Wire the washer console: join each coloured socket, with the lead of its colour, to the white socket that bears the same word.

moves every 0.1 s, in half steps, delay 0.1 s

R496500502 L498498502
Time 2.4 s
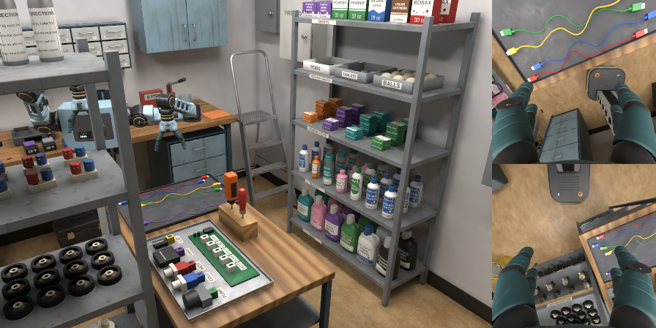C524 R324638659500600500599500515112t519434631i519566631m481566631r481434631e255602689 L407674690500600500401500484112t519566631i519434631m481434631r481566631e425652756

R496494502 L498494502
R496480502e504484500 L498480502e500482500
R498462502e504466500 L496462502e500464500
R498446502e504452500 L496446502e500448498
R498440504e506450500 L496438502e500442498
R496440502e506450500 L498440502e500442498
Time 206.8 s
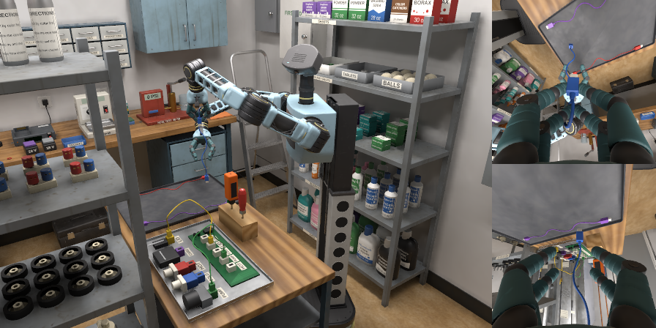C524 R448678667506568427600500509048t519468631i519532631m481533631r481468631e499634761 L450624646497594534400500491010t518511630i519485631m481495630r481504630e508599583

hold
hold
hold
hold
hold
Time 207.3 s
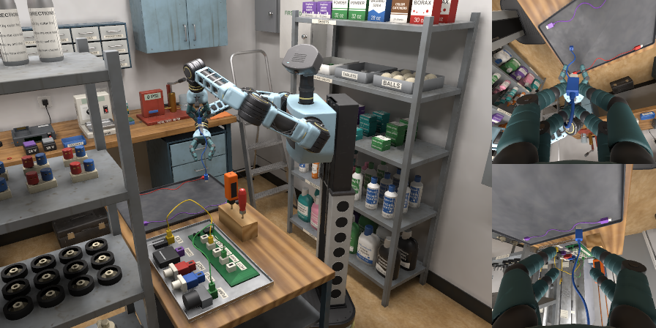C524 R448678667506568427600500509048t519468631i519532631m481533631r481468631e499634761 L450624646497594534400500491010t518511630i519485631m481495630r481504630e508599583

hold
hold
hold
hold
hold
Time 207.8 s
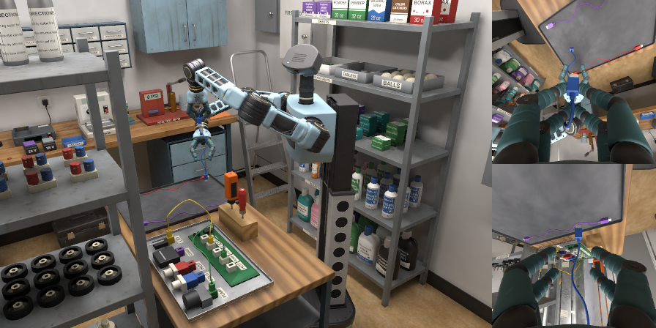C524 R448678667506568427600500509048t519468631i519532631m481533631r481468631e499634761 L450624646497594534400500491010t518511630i519485631m481495630r481504630e508599583

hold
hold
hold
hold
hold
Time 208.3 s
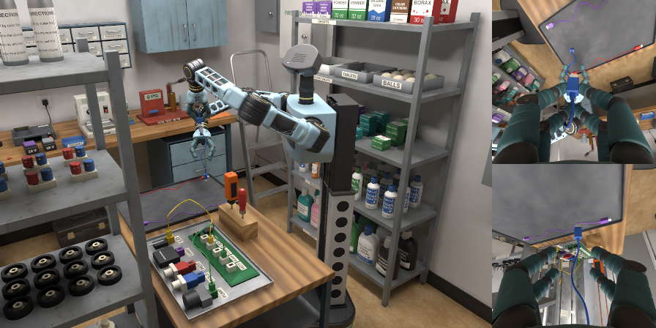C524 R448678667506568427600500509048t519468631i519532631m481533631r481468631e499634761 L450624646497594534400500491010t518511630i519485631m481495630r481504630e508599583

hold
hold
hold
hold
R504502494504500500500t500502500i500498500m500498500r500503500
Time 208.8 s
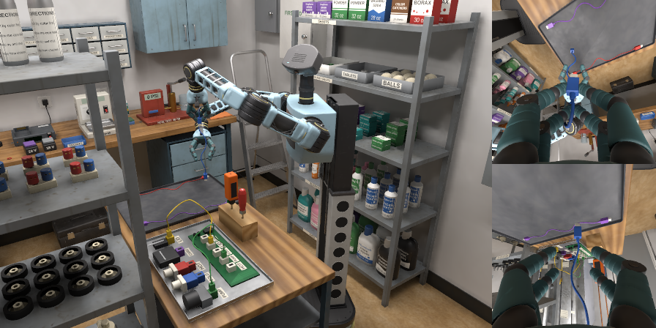C524 R448678667506568427600500509048t519468631i519532631m481533631r481468631e499634761 L450624646497594534400500491010t518511630i519485631m481495630r481504630e508599583

R506508490508500500500t500504499i500494499m500493499r500507498
R508516484514500500500t500516496i500476494m500476494r500525493
R510520478518500500500t500506499i500492499m500491499r500509498
R510524474522500502500t500518495i500474491m500475491r500524491
R512528472524502502500t500493502i500510503m500510503r500488503
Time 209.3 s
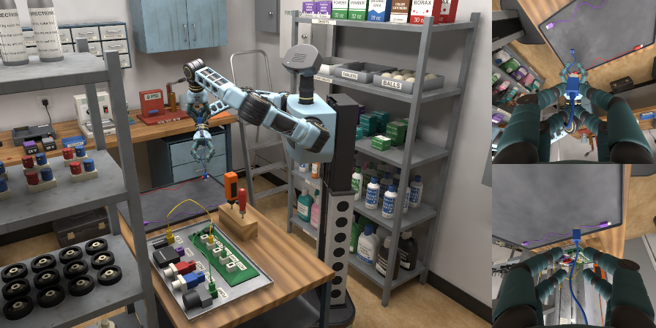C524 R449681665506573432600500509023t519479629i519518628m481518628r481484628e497632759 L450624646497594534400500491010t518511630i519485631m481495630r481504630e508599583

R512528472524502502500
R512526474522502502500
R508520480518500502500
R506512486512500500500
R506506492
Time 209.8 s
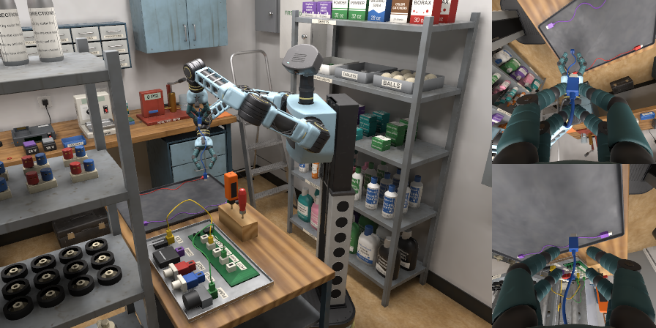C524 R451687659505584445600499508038t519472631i519526631m481526631r481473631e492629751 L450624646497594534400500491010t518511630i519485631m481495630r481504630e508599583

hold
R504500500
hold
hold
hold
R502504496502500502500t500504500i500496500m500496500r500504500e498494494
